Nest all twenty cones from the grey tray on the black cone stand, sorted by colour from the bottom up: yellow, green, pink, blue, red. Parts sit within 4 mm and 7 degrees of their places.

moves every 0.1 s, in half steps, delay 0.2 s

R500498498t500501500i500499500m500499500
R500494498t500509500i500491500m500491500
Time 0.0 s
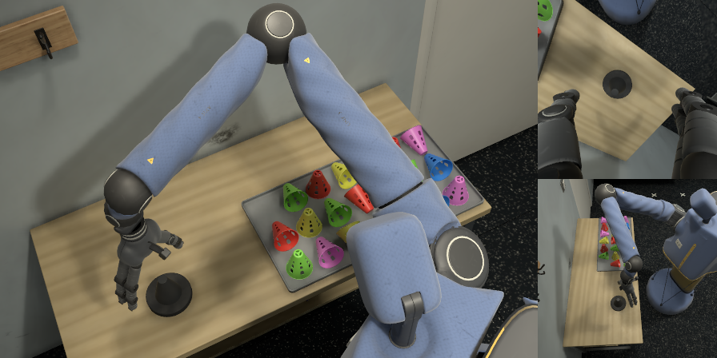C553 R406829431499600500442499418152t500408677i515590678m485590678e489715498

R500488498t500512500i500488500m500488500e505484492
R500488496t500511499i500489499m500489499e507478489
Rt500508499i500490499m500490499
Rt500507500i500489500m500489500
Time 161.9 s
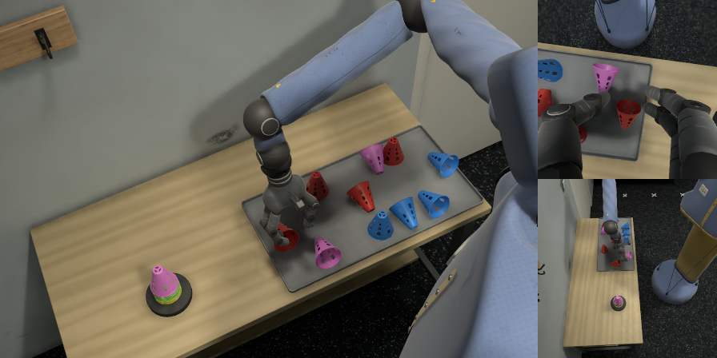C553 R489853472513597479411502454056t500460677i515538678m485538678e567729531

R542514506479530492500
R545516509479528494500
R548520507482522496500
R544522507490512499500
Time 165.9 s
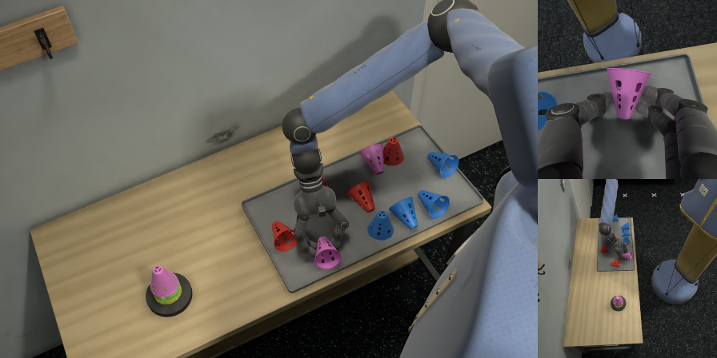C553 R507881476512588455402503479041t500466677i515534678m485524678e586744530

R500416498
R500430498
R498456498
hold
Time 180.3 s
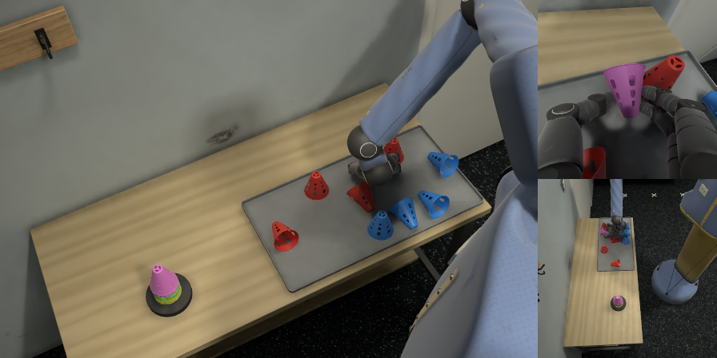C553 R548882543507574567599490501041t500468676i515531678m485531678e603734534

R500440498m500494499
R500418498e521462506
R498416498
R498428498
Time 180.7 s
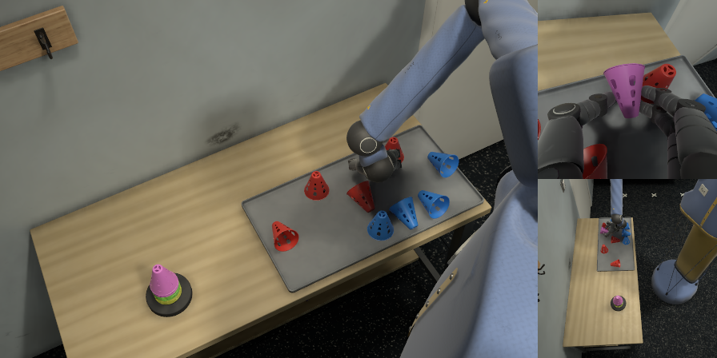C553 R548876543507574566600490501039t500469676i515531678m485530677e606731535

R500452498
R500478498
hold
hold
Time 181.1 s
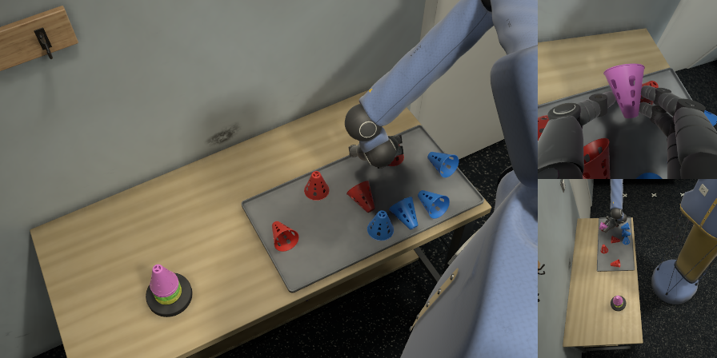C553 R548861543506575566600490501038t500469676i515530678m485530678e610724536

R500496496502500498500
R500496496
hold
R489492489
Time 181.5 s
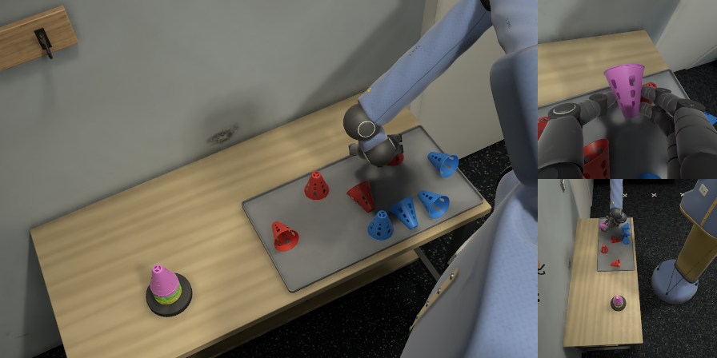C553 R548861543507574567599490501038t500469676i515530678m485530678e609725536

R468482477
R444472464494502501500
R425468452482506500500
R415466445472508501500e457480504
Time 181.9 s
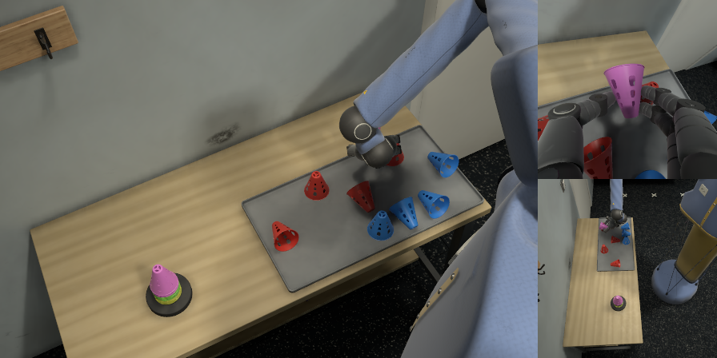C553 R545860541507574567599490501038t500469676i515530678m485530678e606726536

R411466444466508500500e461468506
R409468444464508502500e451450507
R409470444462510502500e439436506
R407470444462510502500e445448502
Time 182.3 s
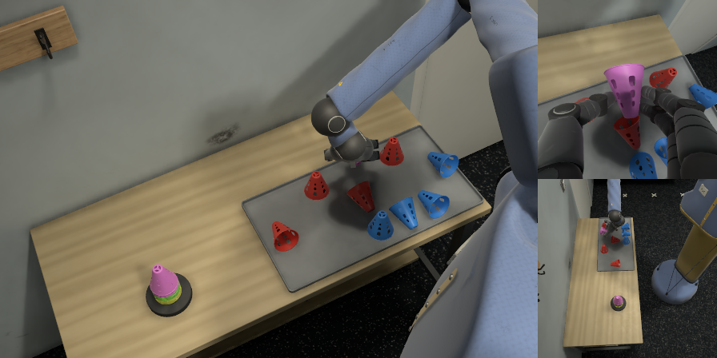C553 R528853530509585552600491499038t500469676i515530678m485530677e595722537

R405470444462508502500e462474500
R407472444460508502500e466494496
R407472444460510502500e468498497
R407474444461510504500e464502494
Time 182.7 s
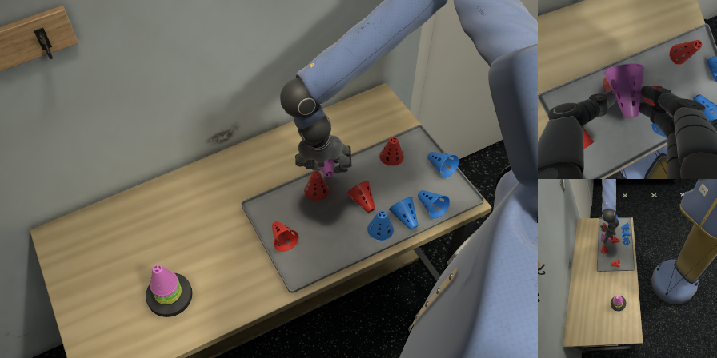C553 R509848518510596527599491495038t500469676i515530678m485530677e582712537

R407476444461508504500e459510492
R407478444461508504500e455516489
R407478444459510504500e453516489
R409480444461510504500e453522487
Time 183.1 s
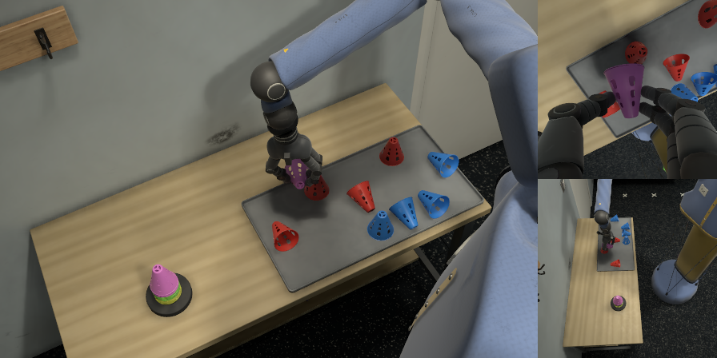C553 R489843505510599500599490491038t500470676i515530678m485530677e573712535

R407480444461508504500t500509498i500491498m500494499
R408482442461508504500
R407484444461510504500
R408484442461510504500
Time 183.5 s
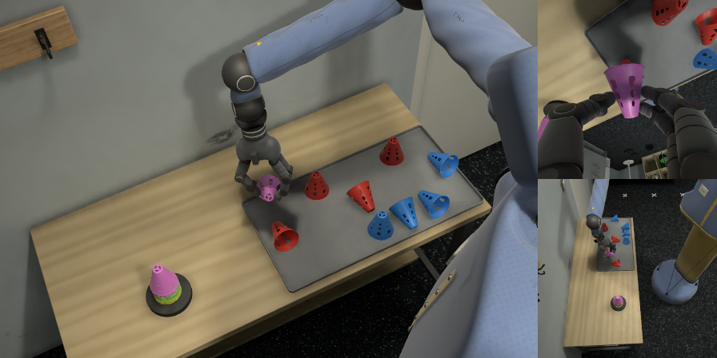C553 R472839494508596475599488488038t500470676i515530678m485530677e562716532

R408484442461510504500
R408488442461510504500
R408488442463510504500
R408490442463508504500
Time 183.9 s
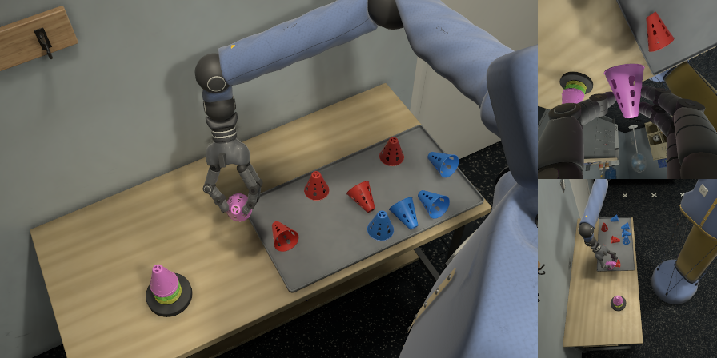C553 R450835480504584446598485485038t500470676i515530678m485529678e549723526

R408492442463510504500
R408496440461510504500
R410498440461510504500
R412504440465510504500
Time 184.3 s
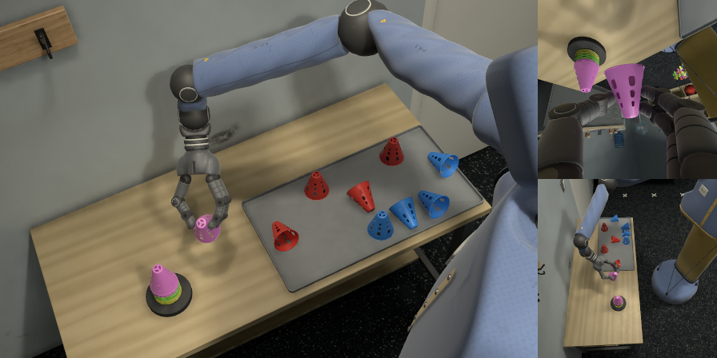C553 R430833467499566425597482484038t500470676i515530678m485529678e533733516

R414510443470510503500
R427514448476508501500e407522412
R446514460488504503500e431508432
R468510479e458504457
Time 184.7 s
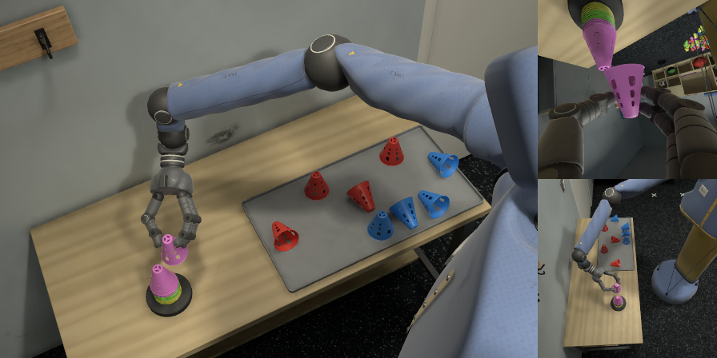C553 R410834455494544411596479483038t500470676i515530678m485529678e514742499

R489504489
hold
hold
hold
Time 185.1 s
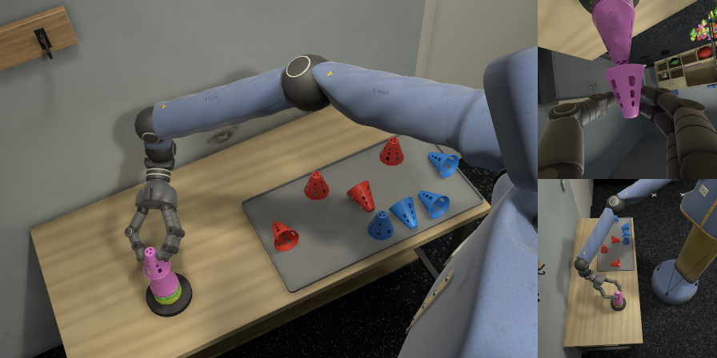C553 R402836449492539408596479483038t500470676i515530678m485529678e505743490

hold
hold
R503500494
R505500494
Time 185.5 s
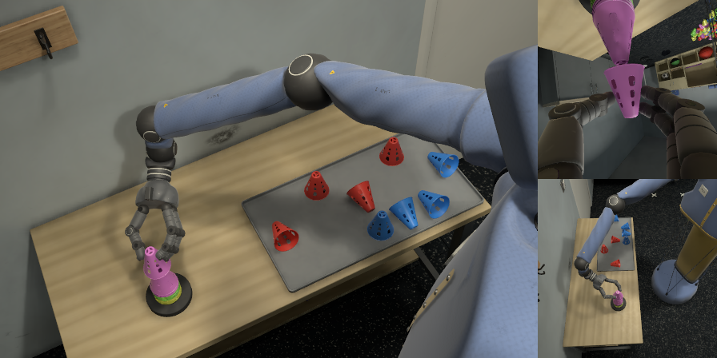C553 R402836449492539408596479482038t500470676i515530678m485529678e506743491

hold
hold
hold
R500520498
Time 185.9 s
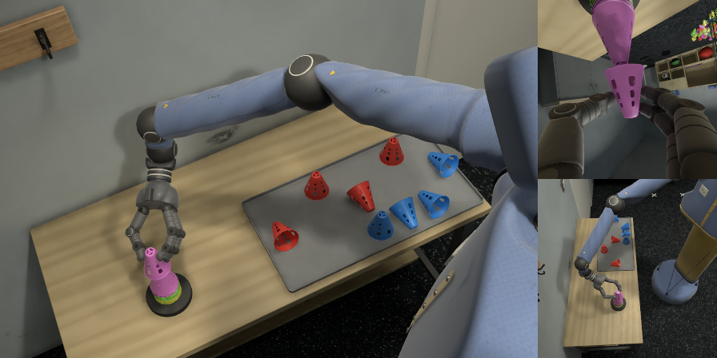C553 R402836449492539408596479482038t500470676i515530678m485529678e506743491

R498542500
R498558498
R500564498
R502558498
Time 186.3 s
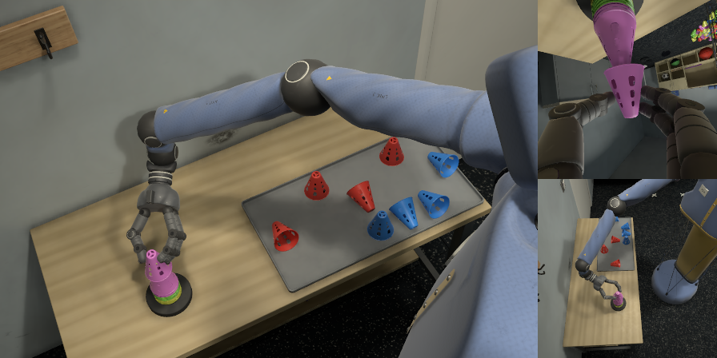C553 R402840450492539408596479483038t500470676i515530678m485529678e503745487

R502542496
R502530496e483532454
R504526496
R503516494
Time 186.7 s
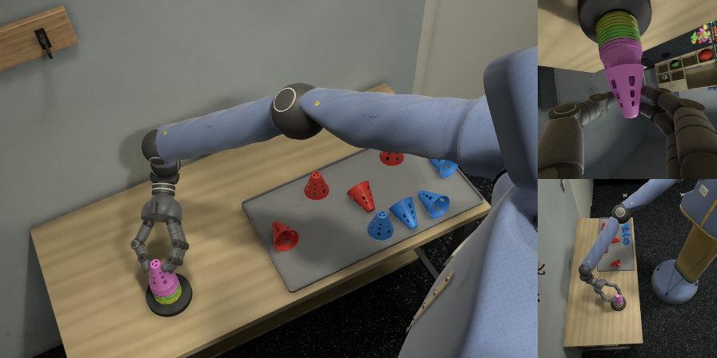C553 R401853450492539408596479483038t500470676i515530678m485529678e498751478

hold
hold
hold
Rt500508498i500493499m500496499
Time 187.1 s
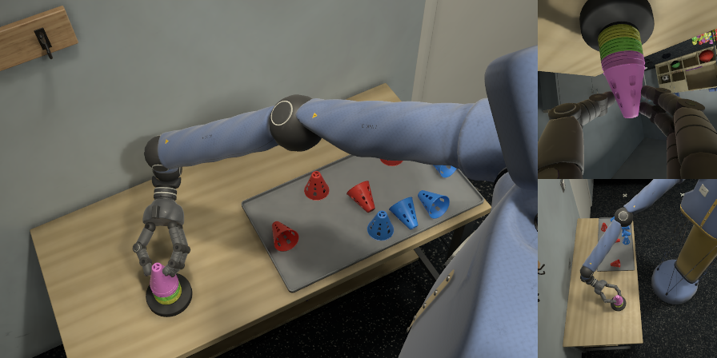C553 R401857450492539408596479483038t500469677i515530678m485529678e497755473

Rt500503500i500498500m500499500
Rt500499500i500501500m500501500
Rt500498500i500502500m500502500
Rt500497500i500503500m500503500
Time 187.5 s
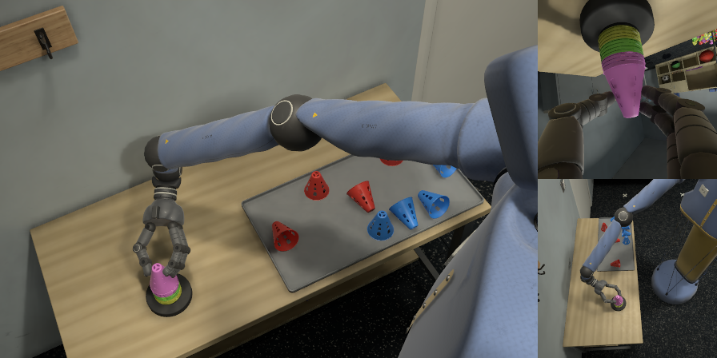C553 R401857450492539408596479483040t500468677i515531679m485530678e497755473

Rt500496500i500504500m500504500
Rt500492500i500506500m500507500
hold
Rt500496500
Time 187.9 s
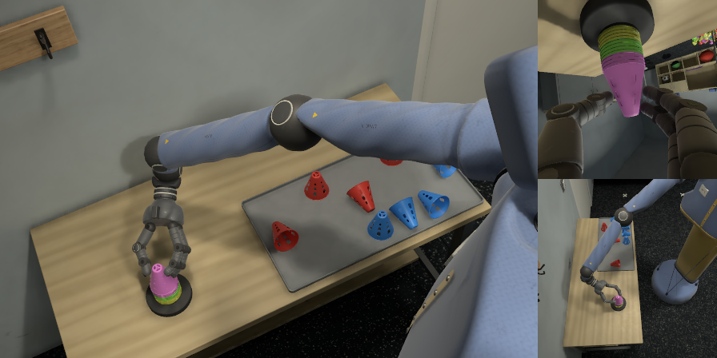C553 R401857450492539408596479483048t500464677i515535679m485534678e497755473

hold
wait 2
R511474507t500502499i500498499m500499499
R522456518t500506499i500495499m500496500
R541450531502502500500t500502500i500498500m500499500e539470567
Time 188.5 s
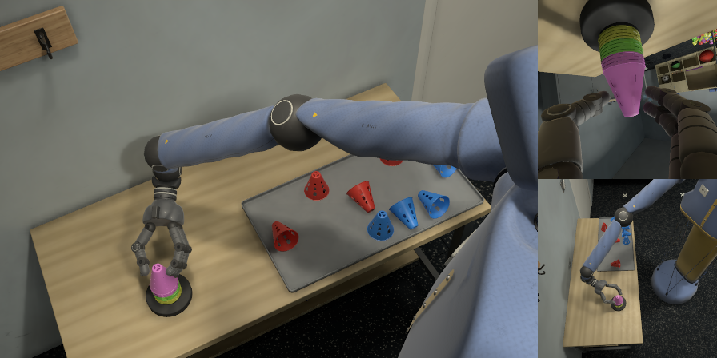C553 R401857450492539408596479483057t500459677i515539679m485539678e497755473

R561454529504504498500t500505500i500496500m500496500e564482581
R571458530508504499500t500501500i500499500m500499500
R574470522508504499500t500501500m500499500
R577478516508504499500t500499500
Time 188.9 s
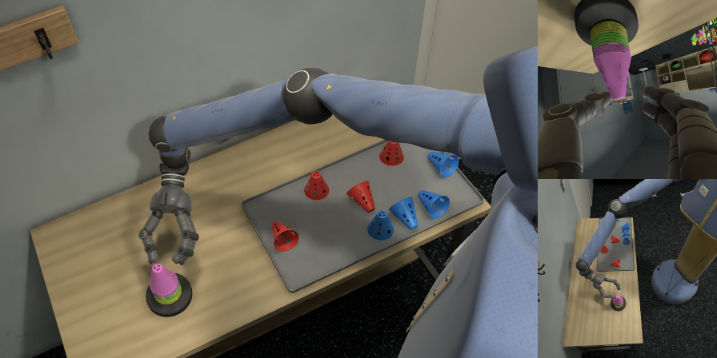C553 R409849456490541409596479480050t500463677i515536678m485536678e508749490

R583482517510504499500i500501500e610524564
R596484522512504497500e625534554
R604488525512506497500
R606490525512508499500
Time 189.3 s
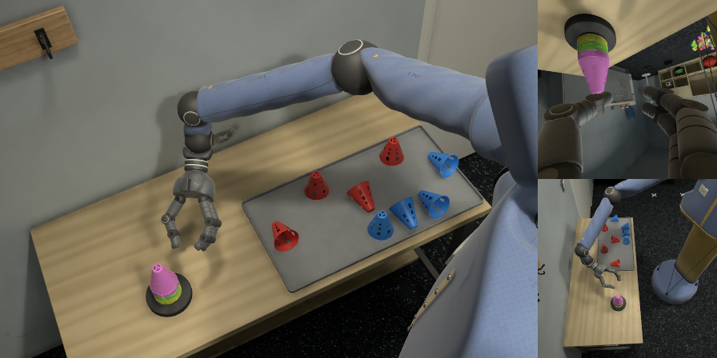C553 R424844462487548413595481475049t500464676i515535678m485535678e535752510

R606494523512506499500
R604496521512506499500
R604500521512506499500
R606500521512508499500
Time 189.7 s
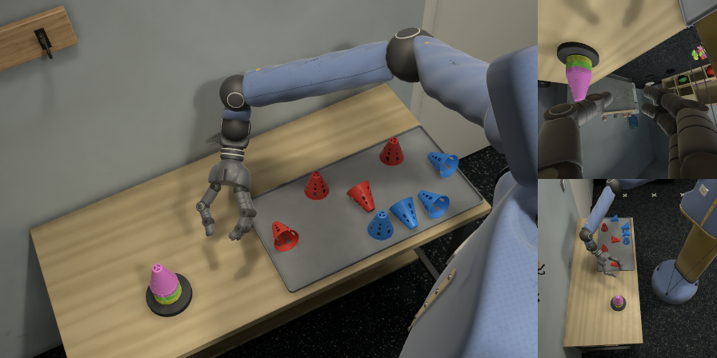C553 R447843468483557419593483468049t500464676i515535678m485535678e566756521

R607502519512508497500
R605504519512506497500
R603504519512506499500
R605506519512506499500
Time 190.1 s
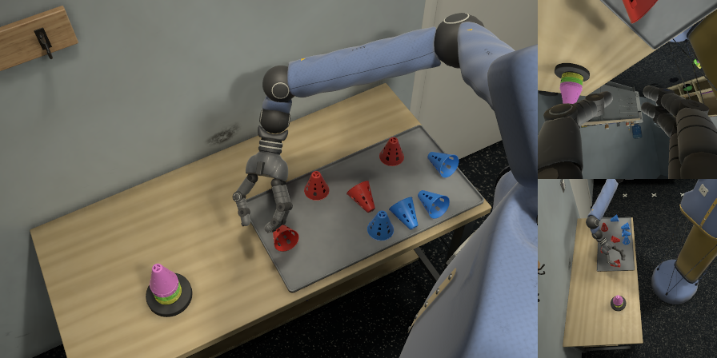C553 R469844473478565427591486461049t500464676i515535678m485535678e593753527

R607506517512508499500
R603508517512508499500
R605510517514506498500
R605510519514506498500
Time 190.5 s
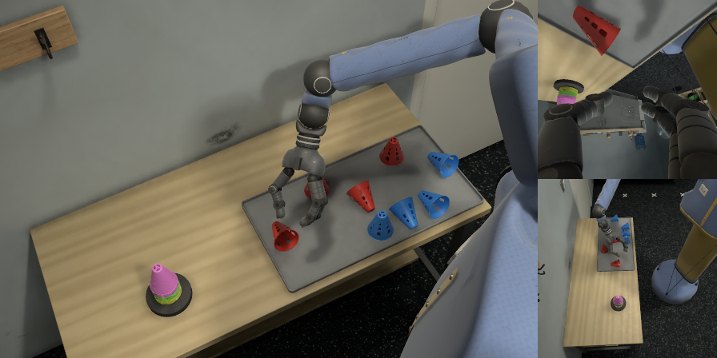C553 R491845478475571435589490455049t500464676i515535678m485535678e617746529

R605512517514508499500
R605514517512508499500
R605516517512508497500
R603518517514506498500
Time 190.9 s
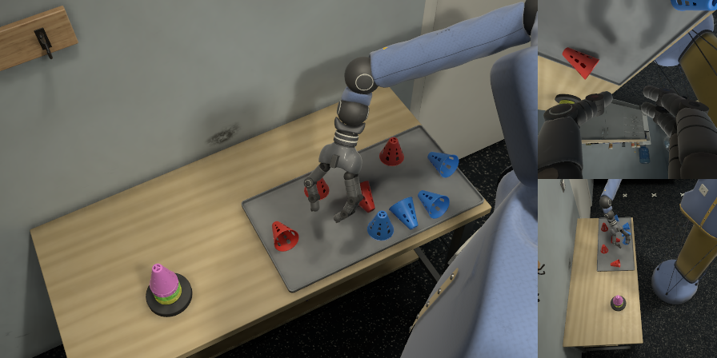C553 R514849483472578444586494449049t500464676i515535678m485535678e638738528

R599522517512506499500
R593524518510506499500
R577522516508504499500
R553518510
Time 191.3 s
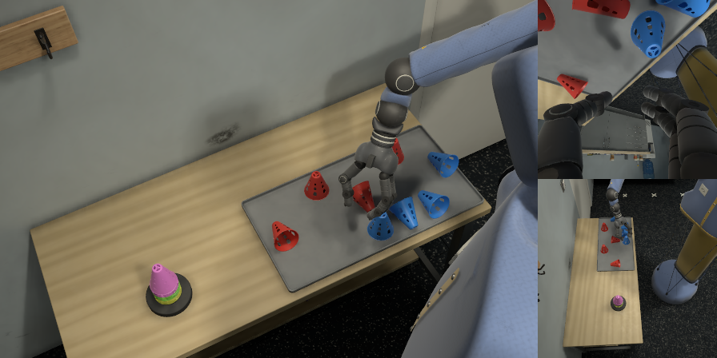C553 R533853488471583452583498445049t500464676i515535678m485535678e656727524

R530512503
R512504501
hold
hold
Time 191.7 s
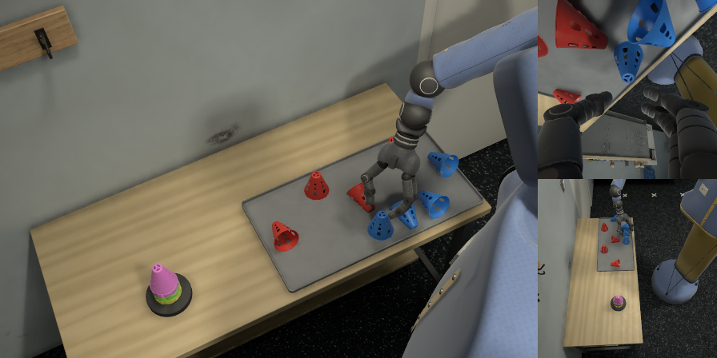C553 R548858491470585457582500443049t500464676i515535678m485535678e663722522

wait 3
R498496498
hold
hold
R502520502
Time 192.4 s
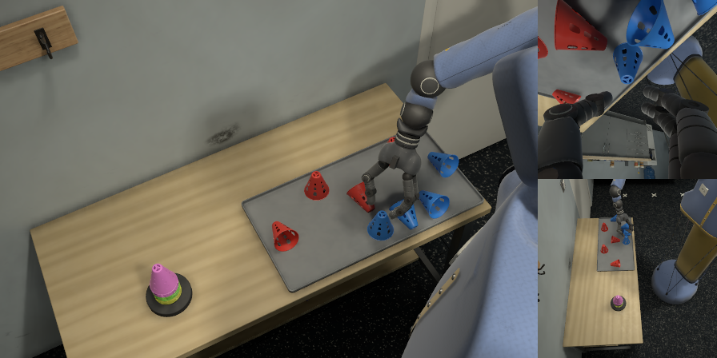C553 R548858491470585457582500443049t500464676i515535678m485535678e663722522

R503544506
R501556506
R500554502e484526502
R500546498e481520504
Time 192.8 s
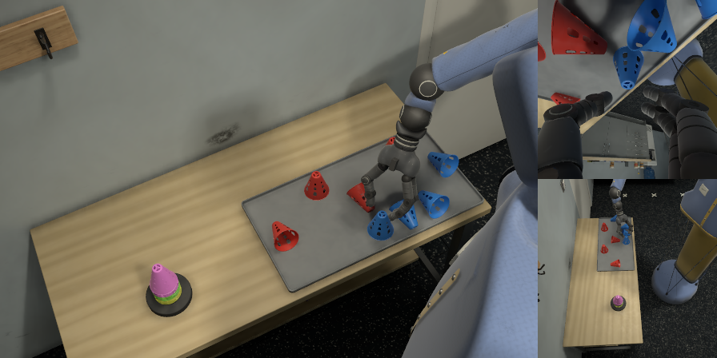C553 R548861492470585456582500443049t500464676i515535678m485535678e662724522

R502536498502502500500e488518501
R500520496
hold
R500496498
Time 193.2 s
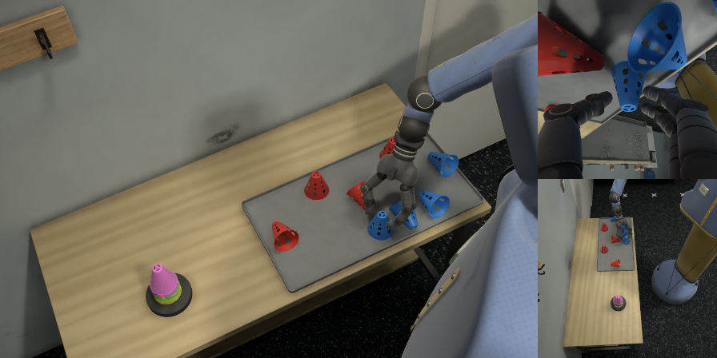C553 R548874493470585456582500443049t500464676i515535678m485535678e658730523

hold
Rt500504500i500496500m500496500
Rt500505500i500495500m500495500
hold
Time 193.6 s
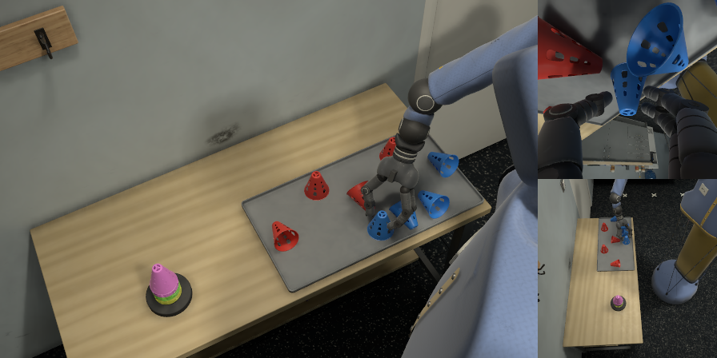C553 R548874493469585457582500442049t500464676i515535678m485535678e658730523

Rt500505500i500495500m500495500
Rt500505500i500495500m500496500
Rt500505500i500495500m500496500
Rt500499500i500501500m500496500
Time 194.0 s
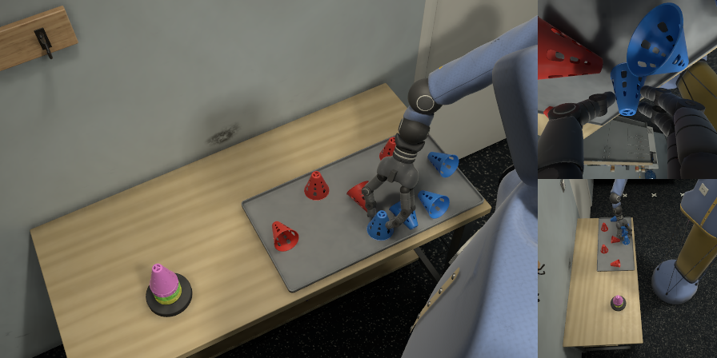C553 R548874493469585457582500442038t500470677i515530678m485529678e658730523

Ri500501500m500496501
Rm500495500
Rt500505499i500497499m500499499
Rt500509498i500494499m500498499
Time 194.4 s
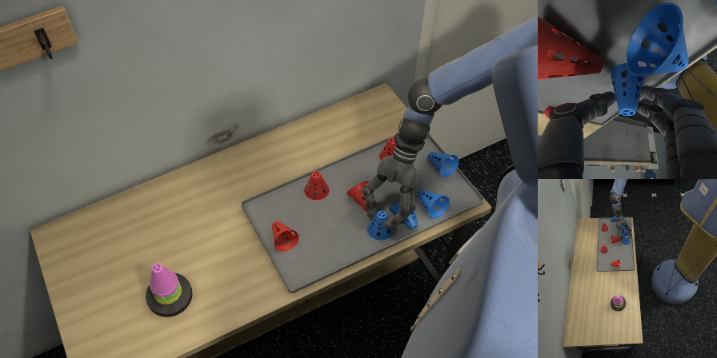C553 R548874493469585457582500442037t500469677i515530678m485526678e658730523

Rt500507498i500495499m500500499
R500496498m500497499
R500484498t500506499i500495499m500496499
R500468498t500506499i500494499m500495499
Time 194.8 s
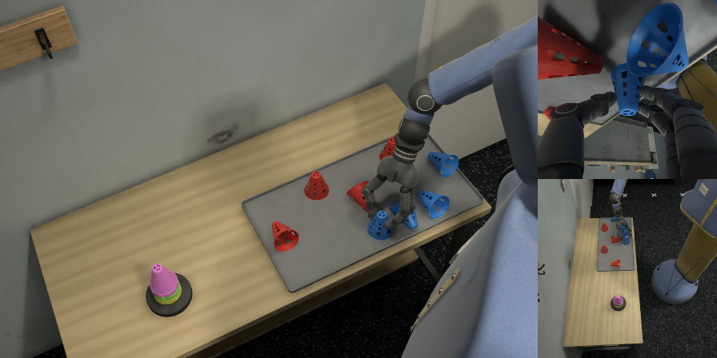C553 R548874493469585457582500442034t500472676i515529678m485526678e658730523

R500450498
R500436496t500507498i500493498
R500428496m500495499
R498428498
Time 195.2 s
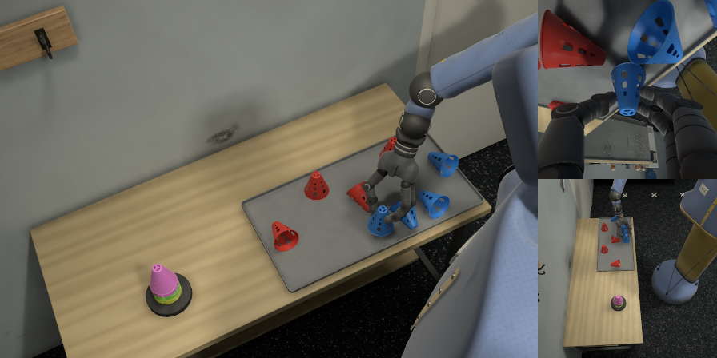C553 R548867493469585457582500442033t500472677i515529678m485525678e660727523

R500440498t500509497i500493498m500494498
R498456498t500510497i500492498
R500476498t500509497i500493498
Rt500507498i500494499m500496499
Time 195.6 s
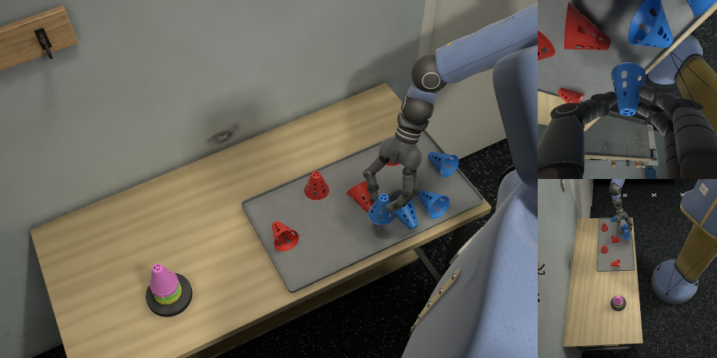C553 R548853493469585457581500442032t500472676i515528678m485525678e664719522

hold
hold
R477488490
R450476483
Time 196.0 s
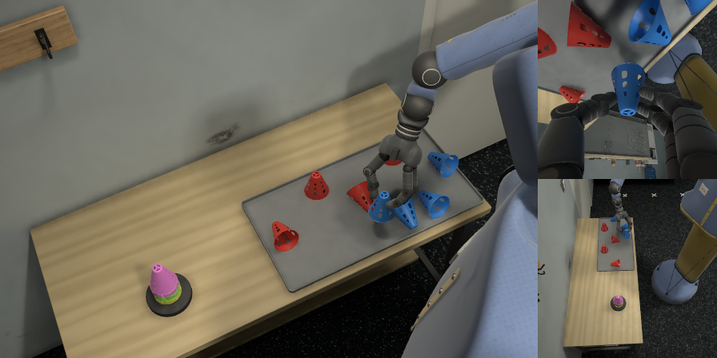C553 R548852493469585457582500442032t500472676i515528678m485525678e665717522

R422470476
R407468470
R399470467
R397470469e425546520
